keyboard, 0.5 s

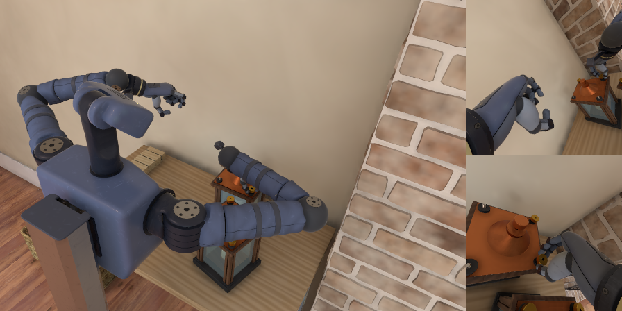R 131 918 1015, 4 100 3, 85 -5 52, 19, tips 15 29 124, 24 63 125, 6 64 125, -10 43 56, -22 42 51. L -151 713 1168, 46 88 11, -85 47 -22, 18, tips 17 -24 106, 17 -70 108, 6 -44 74, -10 -40 66, -21 -39 60. Base. Camera 1994, 4 61 79, 100 -7 0

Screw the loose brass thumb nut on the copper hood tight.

R> f1 q35 z13 thumb -1 -10 1 index 1 11 1 middle 0 10 1 ring 0 0 3 little 0 -1 1 L> x1
